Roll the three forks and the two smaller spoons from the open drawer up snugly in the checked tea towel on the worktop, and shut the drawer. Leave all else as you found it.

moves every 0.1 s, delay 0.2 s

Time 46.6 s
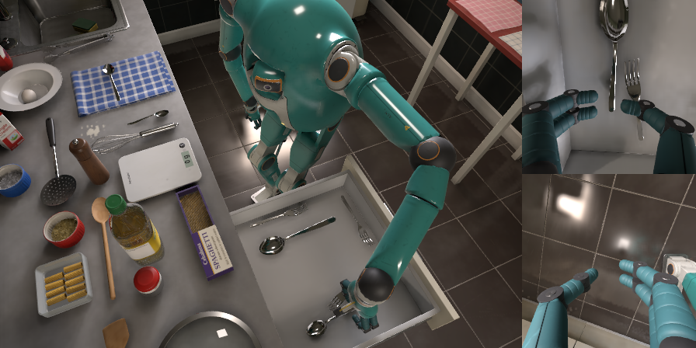C557 R489876574506597522567512427030t500476646i512522647m488522647e466746561 L561757308500600500457500590028t500523630i512478631m488478630e592664366

L500515500
L500509500
hold
L500500500
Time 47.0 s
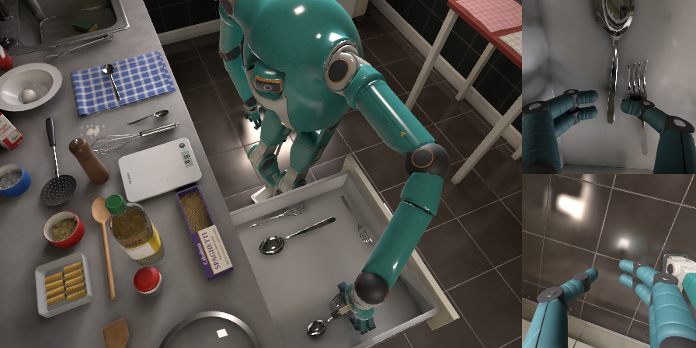C557 R489876574506597522567512427030t500476646i512522647m488522647e466746561 L561762308500600500457500590028t500523630i512478631m488478630e590667365

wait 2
L499502500
L500505500
L500506500
L500506500
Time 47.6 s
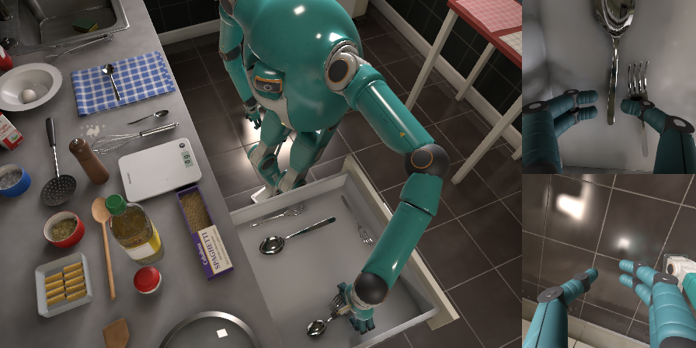C557 R489876574506597522567512427030t500476646i512522647m488522647e466746561 L561763308500600500457500590028t500523630i512478631m488478630e590668365

L500505500
L500506500
L500506500
L500500500
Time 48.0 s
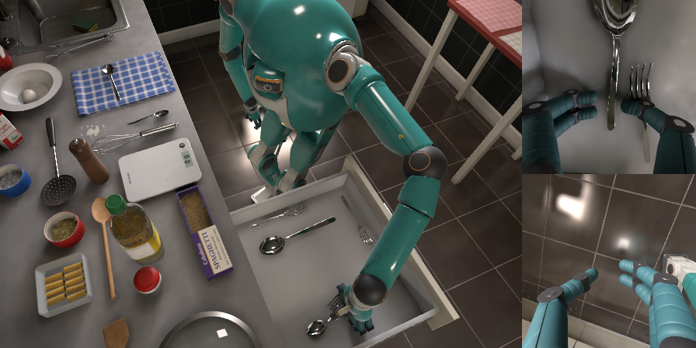C557 R489876574506597522567512427030t500476646i512522647m488522647e466746561 L561764308500600500457500590028t500523629i512478631m488478630e589669364

hold
hold
hold
hold
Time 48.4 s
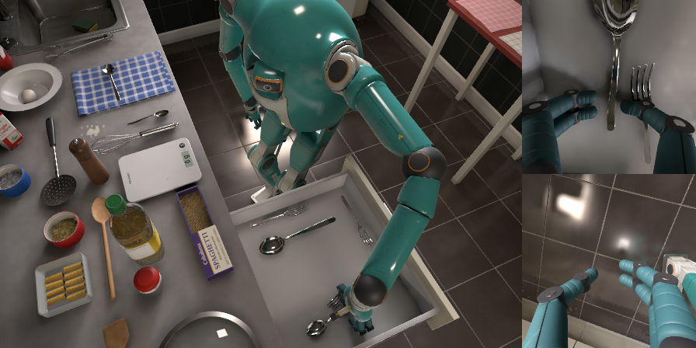C557 R489876574506597522567512427030t500476646i512522647m488522647e466746561 L561765307500600500457500590028t500523629i512478631m488478630e589669364

hold
L500500501t500496500i500505500m500504500
Lt500495500m500505500
Li500505500
Lt500497500i500505500m500505500
Lt500498500i500505500m500505500
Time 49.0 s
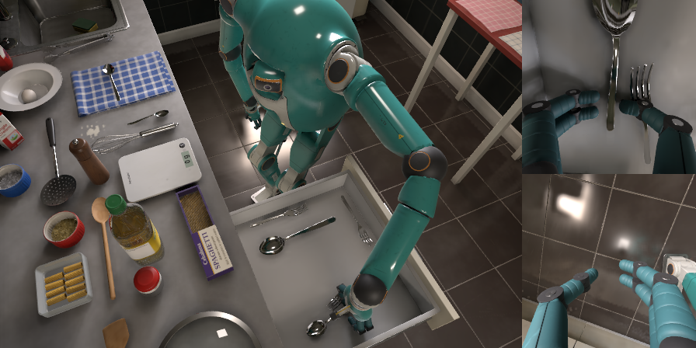C557 R489876574506597522567512427030t500476646i512522647m488522647e466746561 L561765308500600500457500590020t500519629i512483631m488482630e590669364

Lt500497500i500505500m500505500
Lt500497500i500505500m500505500
Lt500496500i500505500m500505500
Lt500496500i500505500m500505500
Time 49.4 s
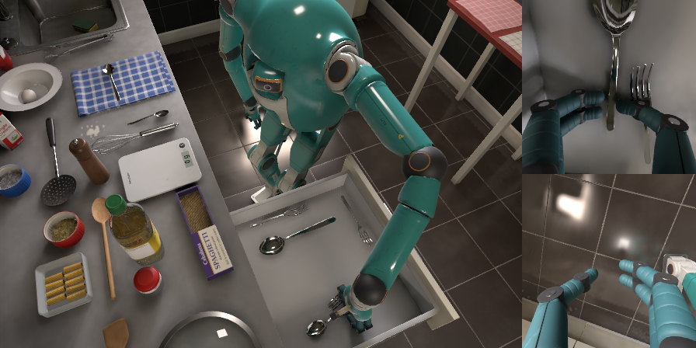C557 R489876574506597522567512427030t500476646i512522647m488522647e466746561 L561765308500600500457500590012t500516630i512488631m488486630e590669364

Lt500496500i500505500m500505500
Lt500501499i500501499m500505500
Lt500497498i500503498m500502499
Li500503497
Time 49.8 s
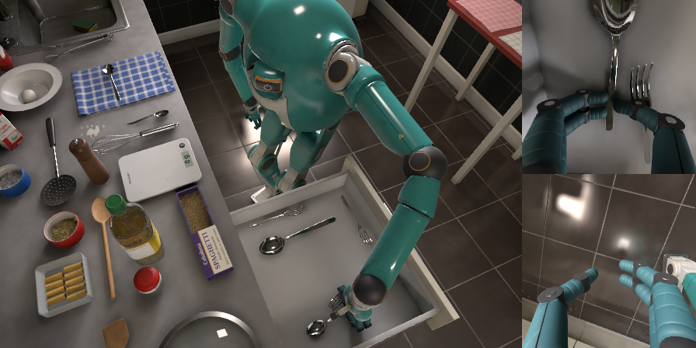C557 R489876574506597522567512427030t500476646i512522647m488522647e466746561 L561764308500600500457500590006t500514630i512491632m488491631e590669364

Lt500495498i500504498
Li500503499m500502499
hold
hold
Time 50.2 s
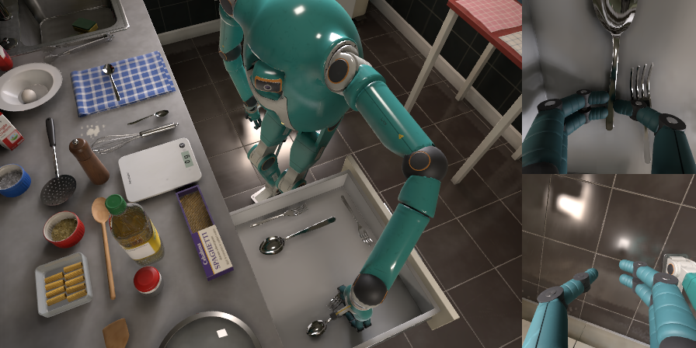C557 R489876574506597522567512427030t500476646i512522647m488522647e466746561 L561764308500600500457500590005t500514630i512492631m488492630e590669364

L500495500t500495497i500504498m500503498
L500489500i500505498
L500483499t500494497m500504498
L501479499t500493496m500504498
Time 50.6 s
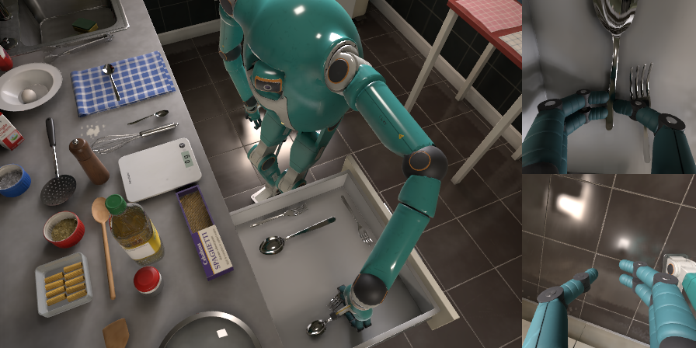C557 R489876574506597522567512427030t500476646i512522647m488522647e466746561 L560763308500600500457500590004t500514630i512492631m488492630e590667365

L501469500t500492495i500504498m500505498
L500458500t500492495m500505499
L499451500t500493495m500504499
L499451501
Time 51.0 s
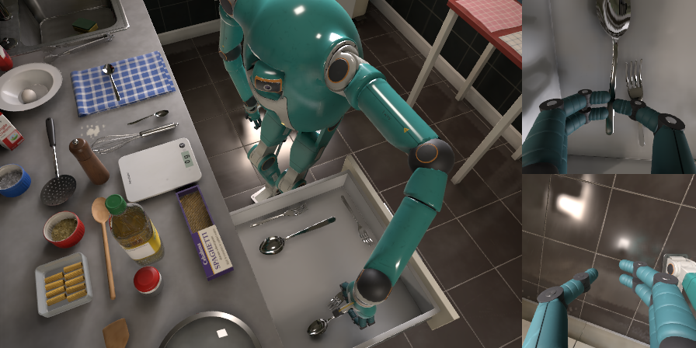C557 R489876574506597522567512427030t500476646i512522647m488522647e466746561 L561749308500600500457500590004t500513630i512494631m488492629e593660367

L497452507t500493496i500503499
L494454516500501500500
L490461528500507500500m500503499
L485468539500514501500
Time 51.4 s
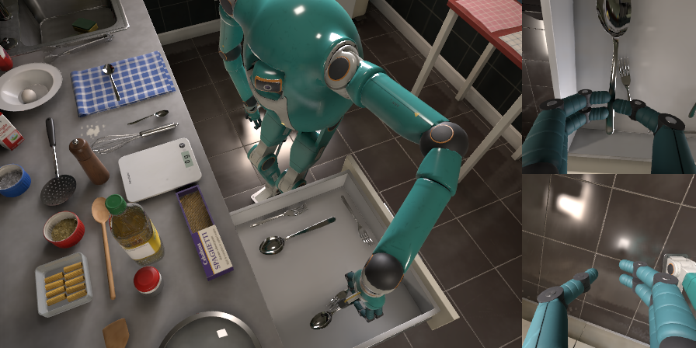C557 R489876574506597522567512427030t500476646i512522647m488522647e466746561 L560730310500600500457500590004t500513631i512494631m488492630e598651372

L481474547501516501500
L480480550501515500500
L480482551501515500500t500494495
L480482551501515501500
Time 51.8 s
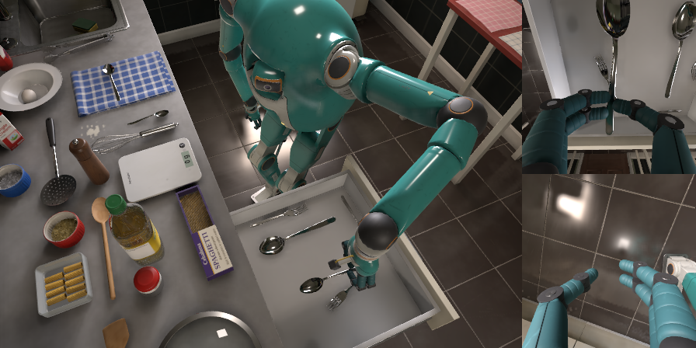C557 R489876574506597522567512427030t500476646i512522647m488522647e466746561 L552716331500600499478501598003t500513631i512493631m488492630e605641380

L479481552501515501500e509493512
L478481552501516500500
L475483549501518500500
L470484548501520501500
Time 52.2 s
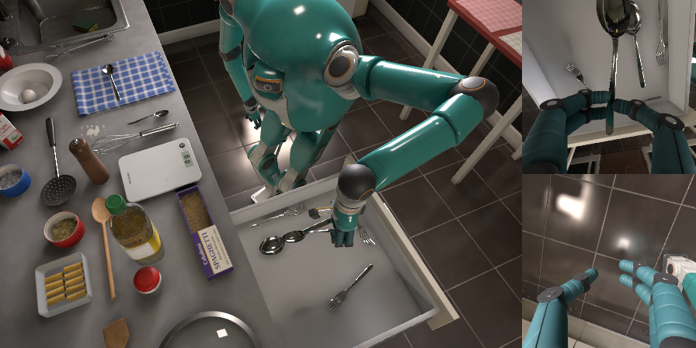C557 R489876574506597522567512427030t500476646i512522647m488522647e466746561 L544709351500600499498501600004t500513631i512493631m488492630e609637385

L464484544501519501500
L459486539501516500500
L454488533501516500500
L452490527501516500500
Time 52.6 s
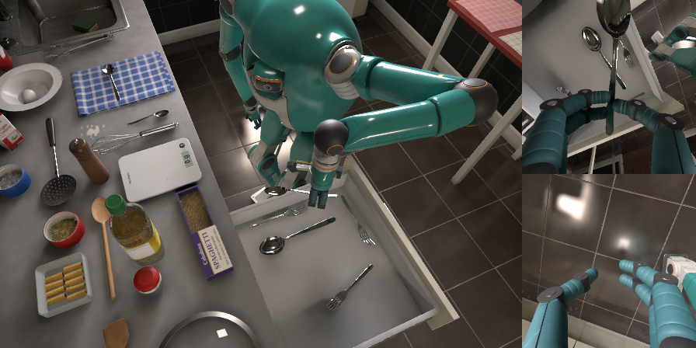C557 R489876574506597522567512427030t500476646i512522647m488522647e466746561 L531702371500600499526501597004t500513631i512493631m488492630e602642378

L458493520501513500500
L469496513500510500500e462512480
L484498506
hold
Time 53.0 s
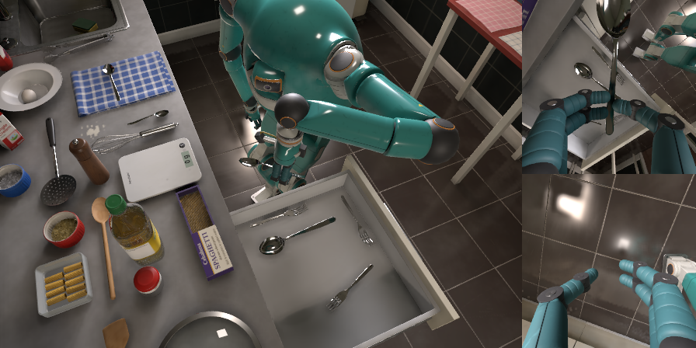C557 R489876574506597522567512427030t500476646i512522647m488522647e466746561 L512699381501600500546500589004t500513631i512493631m488492630e582651364

L500501500501500501500t500493495m500502500
L500500500
hold
hold
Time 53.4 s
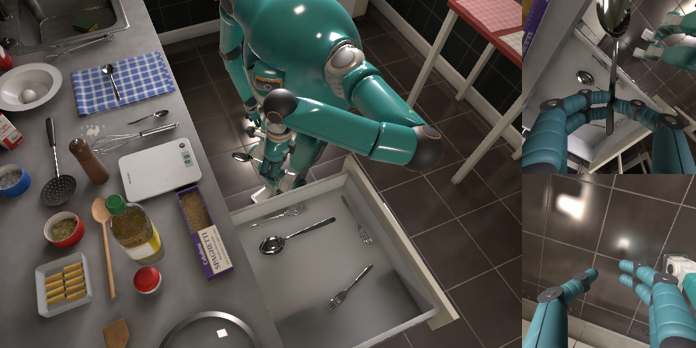C557 R489876574506597522567512427030t500476646i512522647m488522647e467746560 L510698382500600500548500588004t500513631i512493631m488492630e581651363

B500498500
B500495499
B499492498
B499489497
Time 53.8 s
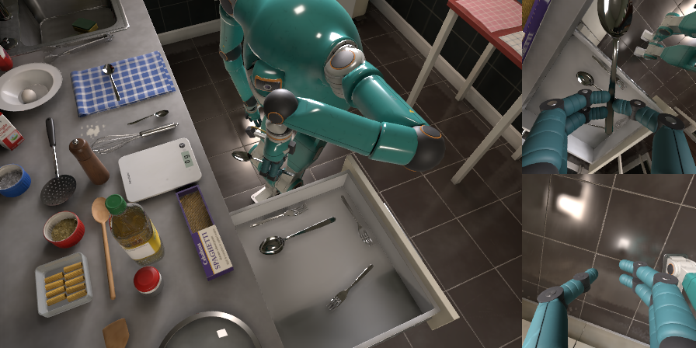C557 R489876574506597522567512427030t500476646i512522647m488522647e466746561 L510698382500600500548500588004t500513630i512493632m488491631e580651364

B499485496
B498482495
B498479494
B498476494
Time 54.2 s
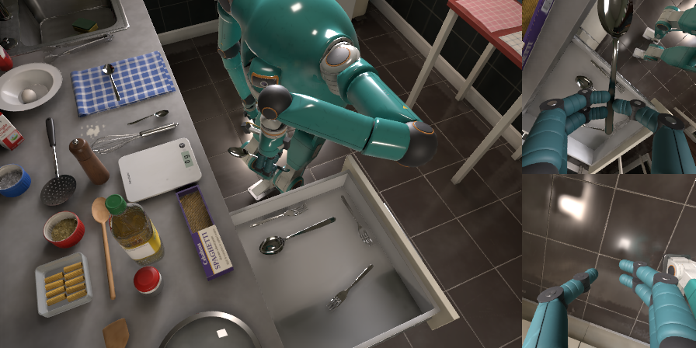C557 R487876579506597522566512426030t500476646i512522647m488522647e463746567 L505698387500600500549500587004t500513630i512493632m488491631e575651368

B498474493
B497472493
B497469492
B497467491
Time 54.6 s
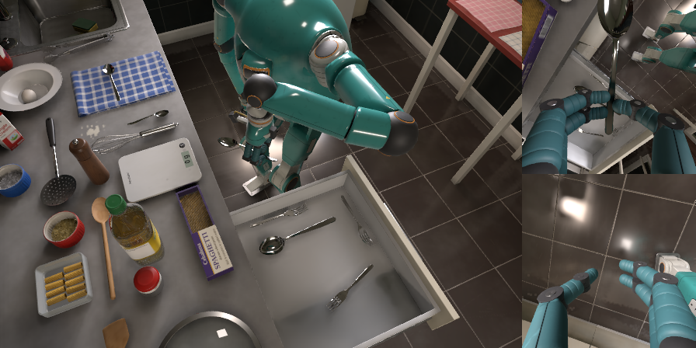C557 R482876589507597522565512425030t500476646i512522647m488522647e458746577 L497698396500600500551500586004t500513630i512493632m488491631e566651376

B497465491
B497464491
B496463490
B496462490
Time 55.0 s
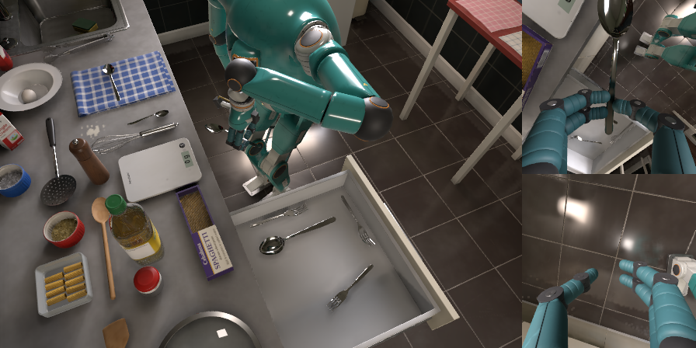C557 R476876602507597522563512423030t500476646i512522647m488522647e451746591 L485698409500600500553500585004t500513630i512493632m488491631e554651388

B496461490
B497461490
B497461490
B496461490
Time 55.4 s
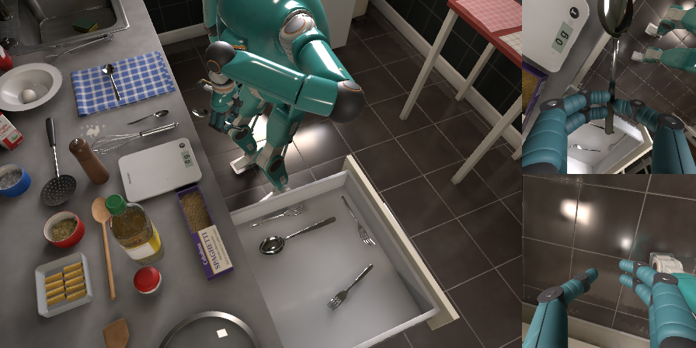C557 R469876617508597521560512421030t500476646i512522647m488522647e445746607 L473698424500600500556500583004t500513630i512493632m488491631e540651401

B496462490
B496462490
B497464491
B497465491
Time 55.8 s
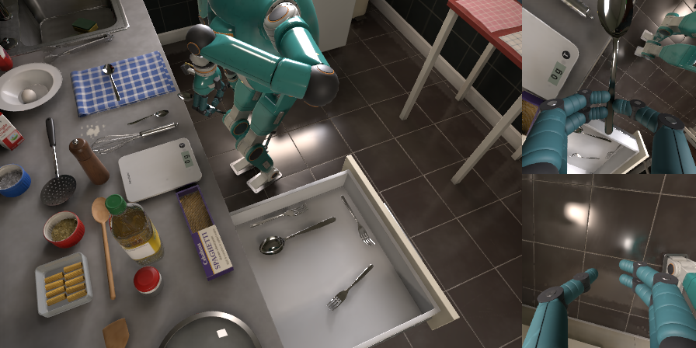C557 R463876632509597521558512419030t500476646i512522647m488522647e438746623 L461698439500600500558500581004t500513630i512493632m488491631e528651414

B497467491
B497469492
B497471492
B498474493
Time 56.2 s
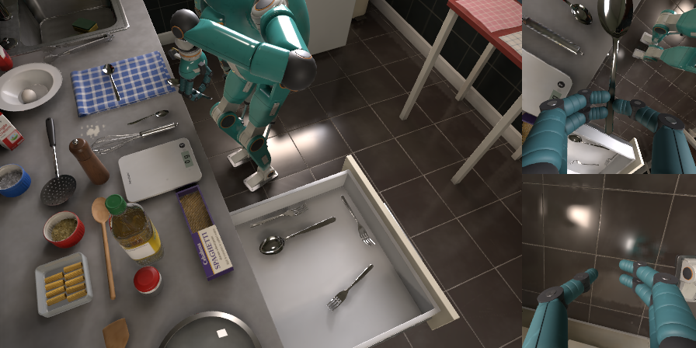C557 R458876646509597521556512418030t500476646i512522647m488522647e433746637 L450698453500600500561500580004t500513630i512493632m488491631e517651426

B498477494
B498479495
B498482495
B499485496
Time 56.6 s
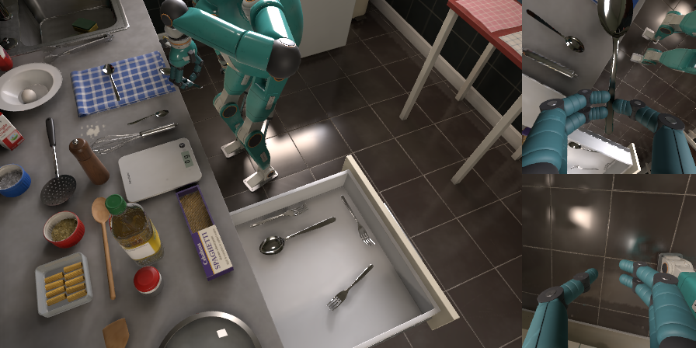C557 R455876656510597521554512417030t500476646i512522647m488522647e430746648 L443698464500600500562500578004t500513630i512493632m488491631e509651434

B499488497
B499491498
B500495499
hold
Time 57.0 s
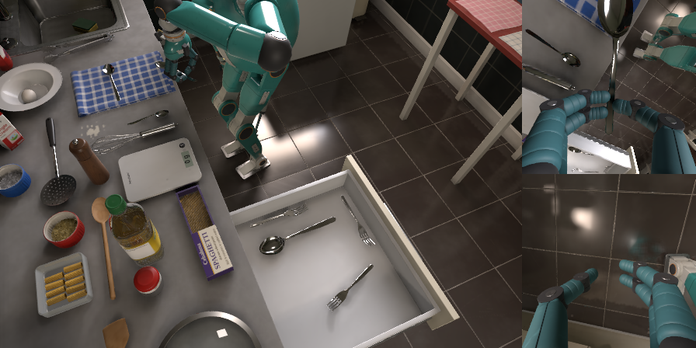C557 R453876662510597520553512416030t500476646i512522647m488522647e428746653 L439698470500600500563500578004t500513630i512493632m488491631e506651439

hold
hold
hold
hold
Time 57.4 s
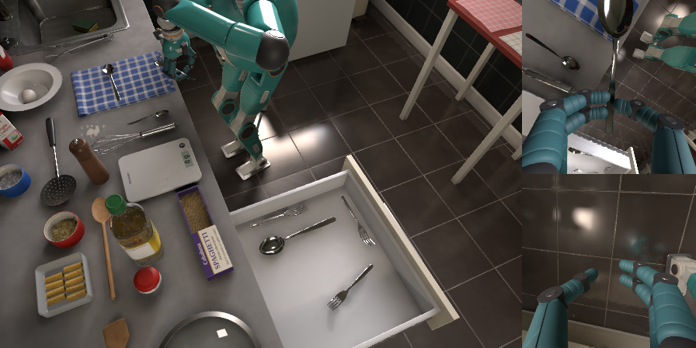C557 R452876663510597521553512416030t500476646i512522647m488522647e428746653 L439698470500600500563500578004t500513630i512493632m488491631e505651439

hold
hold
L488501505500502500500
L474502510501505501500
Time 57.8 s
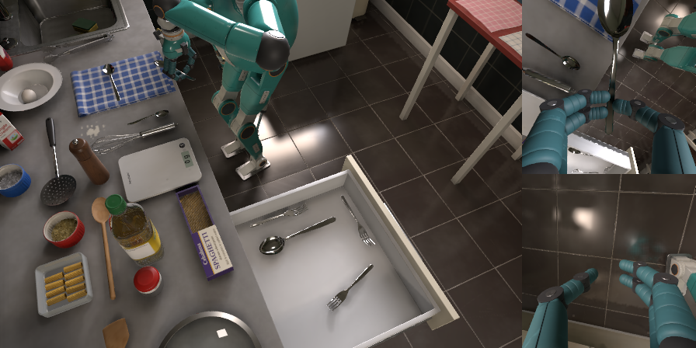C557 R452876663510597521553512416030t500476646i512522647m488522647e428746653 L439698470500600500563500578004t500513630i512493632m488491631e505651439

L461504515501508501500
L453505518501510501500
L450506519501510501500
L448505520501510501500
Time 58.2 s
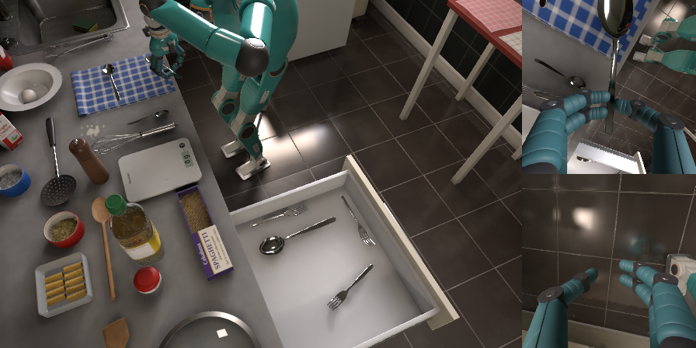C557 R452876663510597521553512416030t500476646i512522647m488522647e428746653 L423700476499600502571499570004t500513630i512493632m488491631e486657438

L448505520501511501500
L449505520502511502500e452506517
L449505520502511502500e455504520
L450505520501510502500e457504522
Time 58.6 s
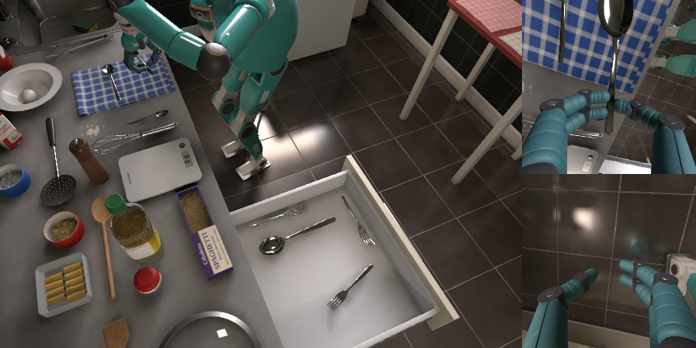C557 R452876663510597521553512416030t500476646i512522647m488522647e428746653 L398702485498600505583498556004t500513630i512493632m488491631e462662443

L449506519501510502500
L450505519501511502500
L456505517501510502500
L465507513501508502500
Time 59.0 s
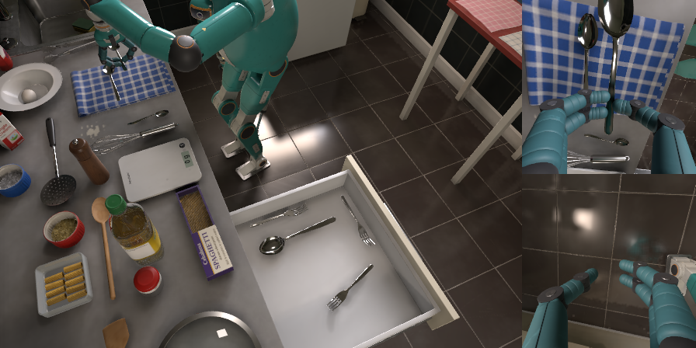C557 R452876663510597521553512416030t500476646i512522647m488522647e427746653 L378704493498600507590499544004t500513630i512493632m488491631e443663455

L477512508501505502500
L487516504
L495512501
hold
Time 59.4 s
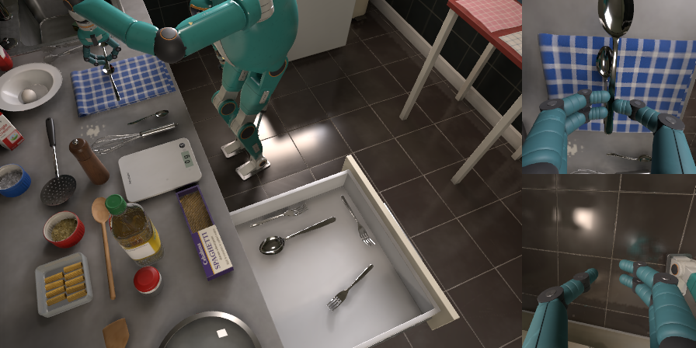C557 R452876663510597521553512416030t500476646i512522647m488522647e427746653 L367710497497600509593500537004t500513630i512493632m488491631e435666462

hold
hold
L503506489
L507512478
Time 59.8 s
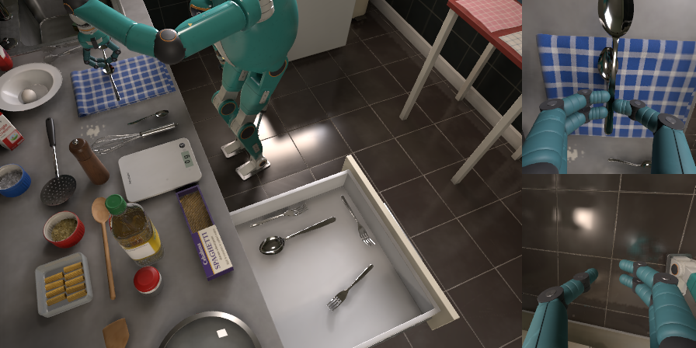C557 R452876663510597521553512416030t500476646i512522647m488522647e427746653 L367711497496600509593500537004t500513630i512493632m488491631e435666462

L509515472
L509515472501500500500
L506514479
L504513487
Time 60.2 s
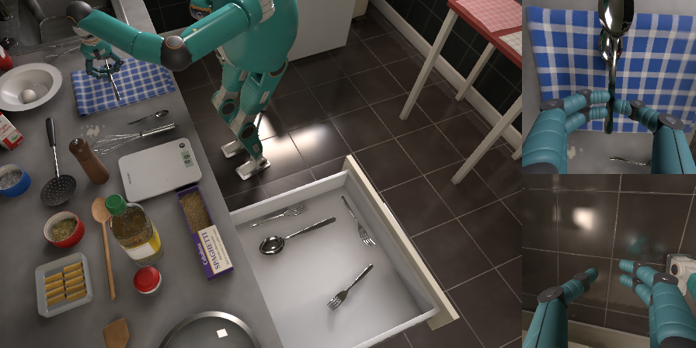C557 R452876663510597521553512416030t500476646i512522647m488522647e428746653 L370716486496599509593500537004t500513630i512493632m488491631e441669456

L502513494
L501513497
L500513499
L500512500
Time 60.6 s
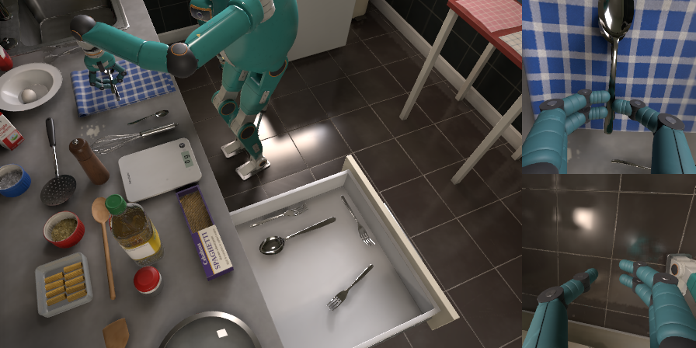C557 R452876663510597521553512416030t500476646i512522647m488522647e428746653 L371722483496599509593500537004t500513630i512493632m488491631e443672455

L500507500
hold
L500500500
hold
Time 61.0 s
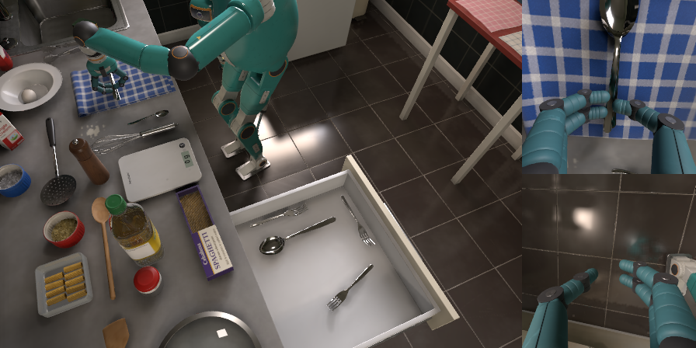C557 R452876663510597521553512416030t500476646i512522647m488522647e428746653 L371725483496599510593500537004t500513630i512493631m488491631e443674455

Lt500495497i500502499
Lt500498499i500501500m500501500
Lt500501500i500499500m500499500
Lt500502500i500498500m500498500
Lt500504500i500496500m500496500
Lt500505500i500495500m500495500
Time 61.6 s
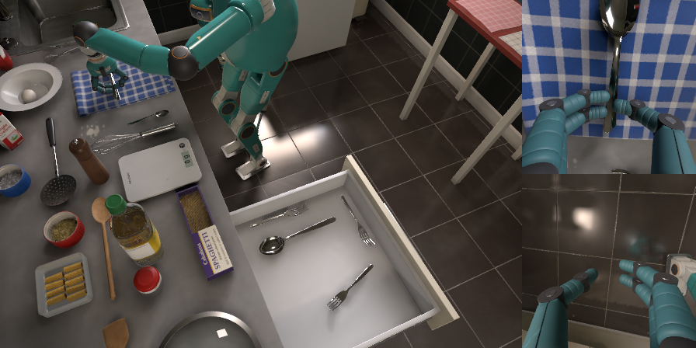C557 R452876663510597521553512416030t500476646i512522647m488522647e428746653 L371725483496599510593500537005t500513630i512492632m488490632e443674455

Lt500503500i500492500m500494500
Li500494499m500496499
hold
hold
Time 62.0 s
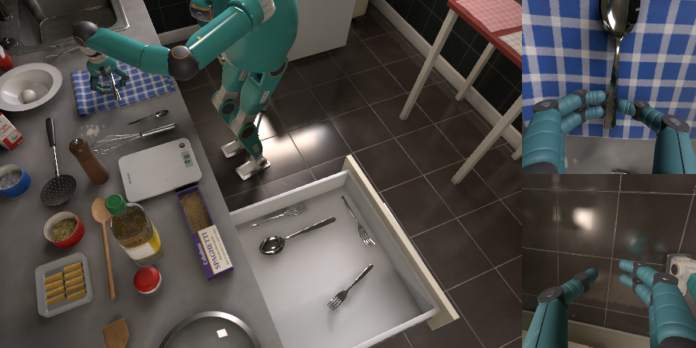C557 R452876663510597521553512416030t500476646i512522647m488522647e428746653 L371725483496599509593500537016t500517630i512485631m488484631e443674455

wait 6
L500499500
L500492500
L500483500t500503500i500497500m500497500
L499476500t500506500i500494500m500494500
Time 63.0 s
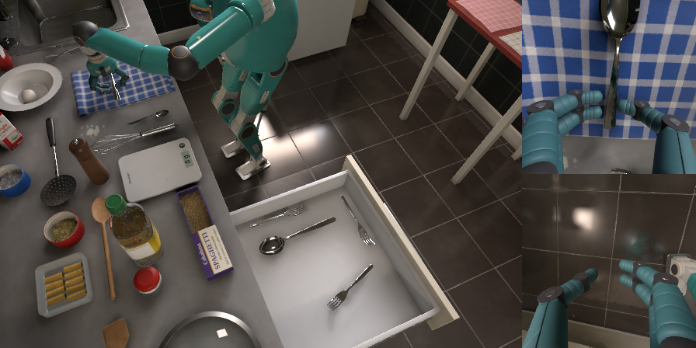C557 R452876663510597521553512416030t500476646i512522647m488522647e428746653 L371723483496599509593500537017t500518630i512484631m488484631e443673455

L502473499i500495500m500495500
L512473497499496499500
L525476495499492499500
L542480492499487499500
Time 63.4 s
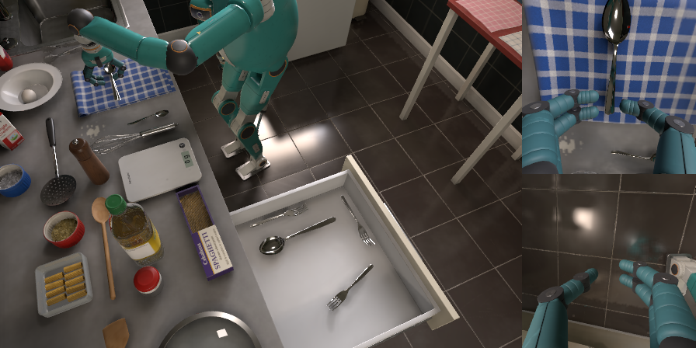C557 R452876663510597521553512416030t500476646i512522647m488522647e428746653 L373713482496600509592500539027t500523630i512479631m488479631e444668454

L556485489499483498500
L561488488498482498500
L563489487498481498500
L562489488499481498500
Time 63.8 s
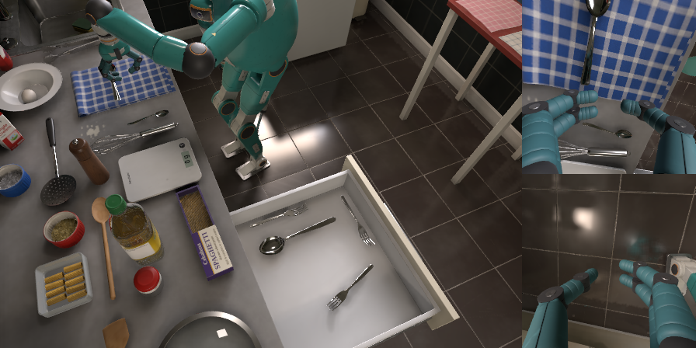C557 R452876663510597521553512416030t500476646i512522647m488522647e428746653 L399705477496600504579500562028t500523630i512478631m488478631e462664443

L562488488499481497500
L561488488499482497500
L556490489499483497500
L544492492499487498500e547482502
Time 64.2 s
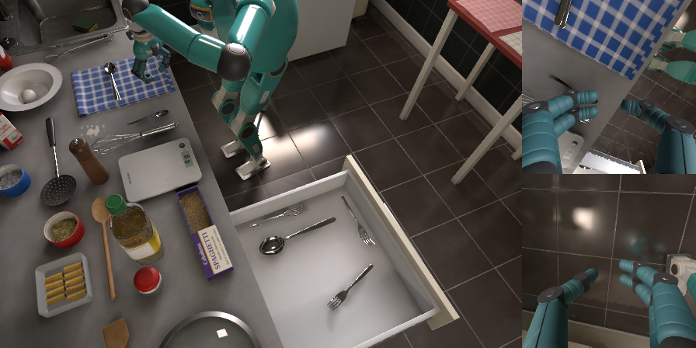C557 R452876663510597521553512416030t500476646i512522647m488522647e428746653 L425700472498600501558500581028t500523630i512478631m488478631e487657438

L530494494499491498500e533484504
L515497497e515492503
hold
hold
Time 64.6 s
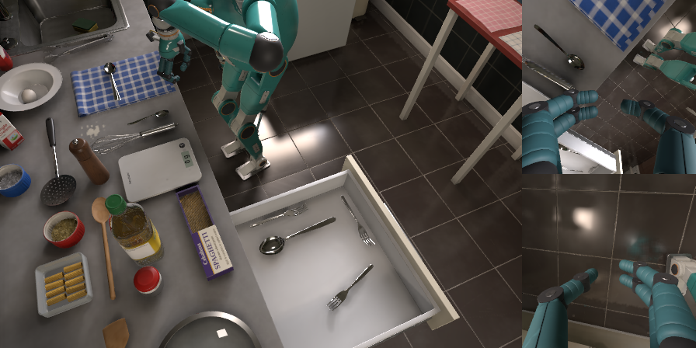C557 R452876663510597521553512416030t500476646i512522647m488522647e428746653 L436698470500600500549500587028t500523630i512478631m488478631e502651439

hold
hold
B500502502
B501505505
B503509508
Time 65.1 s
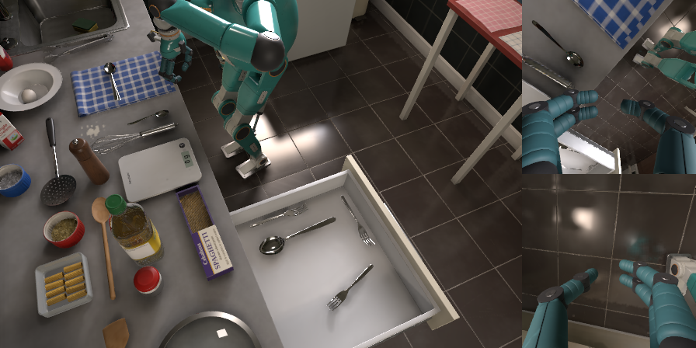C557 R452876663510597521553512416030t500476646i512522647m488522647e428746653 L437698470501600500549500587028t500523630i512478631m488478631e502651439

B504514512
B504518516
B504520519
B505523521
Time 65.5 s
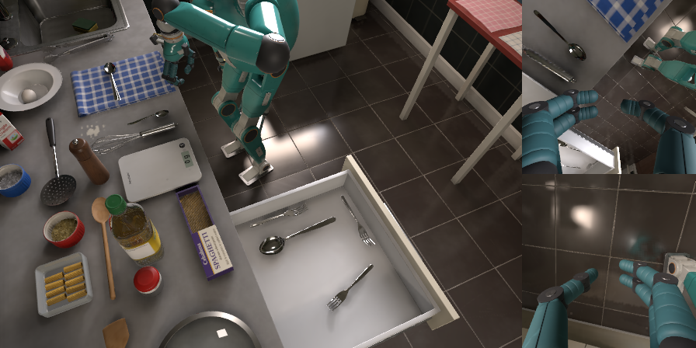C557 R451876656509597521556512418030t500476646i512522647m488522647e427746646 L442698463501600500546500589028t500523630i512478631m488478631e509651434

B506526524
B507530527
B507532529
B507534530
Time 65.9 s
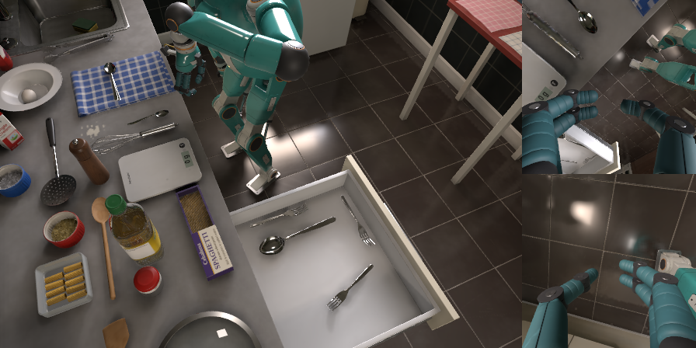C557 R449876645508597521561512422030t500476646i512522647m488522647e426746631 L452698453501600500540500592028t500523630i512478631m488478631e523651426

B508535532
B508537534
B508538535
B508538535
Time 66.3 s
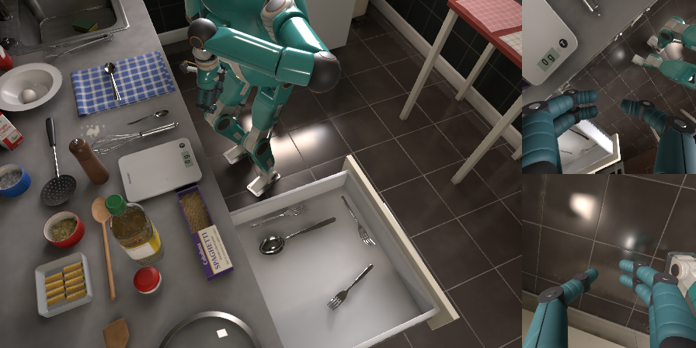C557 R448876628506597522568512428030t500476646i512522647m488522647e426746611 L470698436501600500531500595028t500523630i512478631m488478631e543651417

B509538535
B509539535
B508539535
B508537534
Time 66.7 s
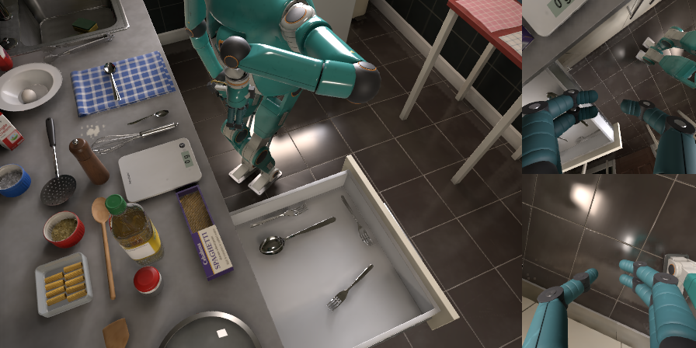C557 R449876609503597522576512436030t500476646i512522647m488522647e429746590 L490698421501600500521500598028t500523630i512478631m488478631e565651409

B508535532
B507533530
B507532529
B506529527
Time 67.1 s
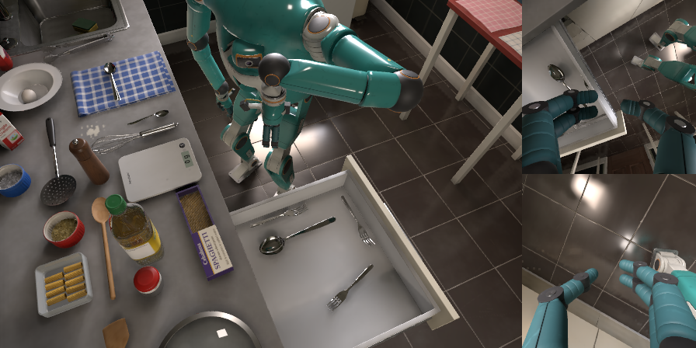C557 R451876591501597523582512444030t500476646i512522647m488522647e433746570 L512698407500600500511500599028t500523630i512478631m488478631e587651404

B506526524
B506524522
B505521519
B504517515
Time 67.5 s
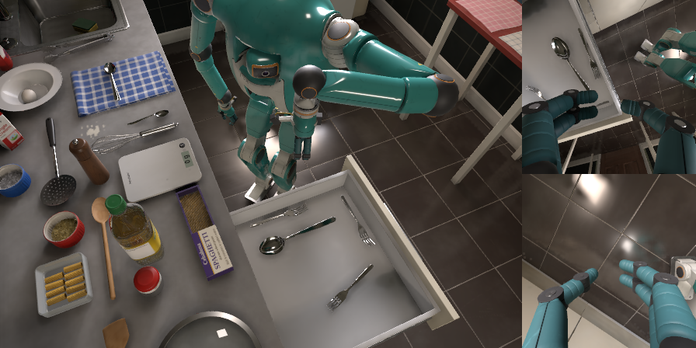C557 R455876577499597523586512450030t500476646i512522647m488522647e438746555 L530698399500600500503500600028t500523630i512478631m488478631e604651401

B503513512
B502509509
B501505505
hold
